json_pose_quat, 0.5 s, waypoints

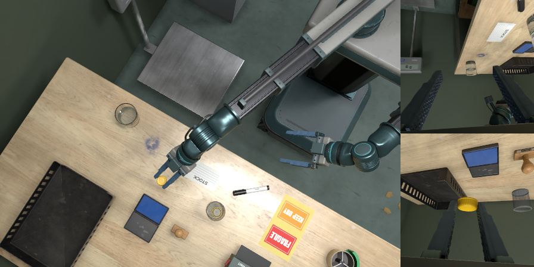R 818 -450 220, 68 -24 -69, 34 94 0, 30. L 529 -161 231, 20 -74 -65, 96 27 0, 80. Camera 797 -322 1401, -14 -8 -99, -51 86 0
{"right": {"position": [0.818, -0.450, 0.220], "rotation": [0.386, 0.160, 0.906, -0.066], "gripper": 0.030}, "left": {"position": [0.529, -0.161, 0.231], "rotation": [0.335, 0.550, 0.721, -0.255], "gripper": 0.080}}

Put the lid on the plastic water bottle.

{"right": {"position": [0.821, -0.423, 0.227], "rotation": [0.411, 0.038, 0.911, -0.016], "gripper": 0.000}, "left": {"position": [0.542, -0.152, 0.231], "rotation": [0.340, 0.535, 0.733, -0.249]}}
